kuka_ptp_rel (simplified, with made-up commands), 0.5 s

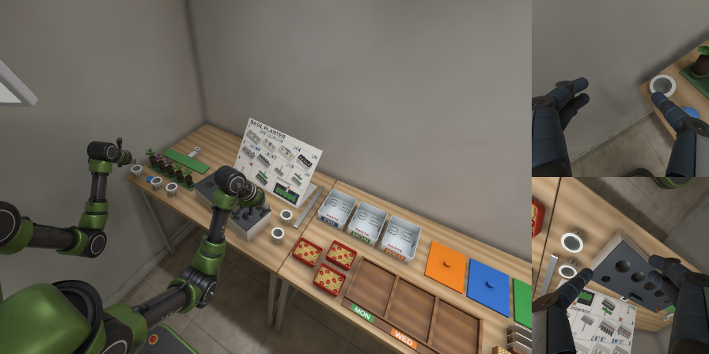R joints -8 35 110 -28 -114 -136, 620 -172 206, 10 16 -98, -63 77 7, 73, tips 0 -46 146, 12 45 147, -12 44 147. L joints 25 19 118 1 -97 97, 542 535 164, 12 75 -64, 75 -49 -44, 83, tips 0 51 145, 12 -49 146, -12 -49 146. Torso joints 578. Base. Camera 163 -526 976, 60 38 -71, 55 -83 2

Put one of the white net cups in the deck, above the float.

R: GRIP(73.6)
L: PTP_REL {A1 -0.18, A2 -1.27, A3 -0.70, A4 -2.32, A5 1.30, A6 -20.18}
L: GRIP(83.7)
